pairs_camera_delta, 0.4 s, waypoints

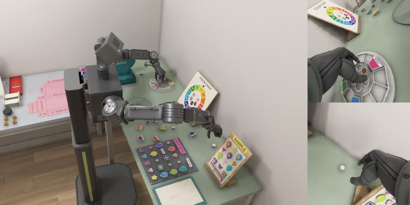R 348 196 1587, -4 77 63, 97 -13 23, 26, tips 13 12 104, 13 66 105, 5 36 63, -8 33 56, -18 33 50. L 43 -171 2130, -5 77 64, -73 -46 50, 26, tips 13 -12 104, 13 -66 106, 5 -36 63, -8 -34 55, -18 -33 50. Base. Camera 1265, 5 -77 -64

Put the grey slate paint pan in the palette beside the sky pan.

R: position x=-1 y=+0 z=+0 rotation rx=+0.1 ry=+0.0 rz=+0.0 grip=+1 thumb thumb_x=+0 thumb_y=+0 thumb_z=+0 index index_x=+0 index_y=+0 index_z=+0 middle middle_x=+1 middle_y=+0 middle_z=+0 ring ring_x=+0 ring_y=+0 ring_z=+0 little little_x=+0 little_y=+0 little_z=+0 | L: position x=-141 y=-22 z=-61 rotation rx=+0.9 ry=-16.2 rz=-13.4 grip=-1 thumb thumb_x=+0 thumb_y=+1 thumb_z=+0 index index_x=+0 index_y=+0 index_z=+0 middle middle_x=+0 middle_y=+0 middle_z=+0 little little_x=+0 little_y=+0 little_z=+0 | base forward=+0 left=+0 turn_left=+0.0
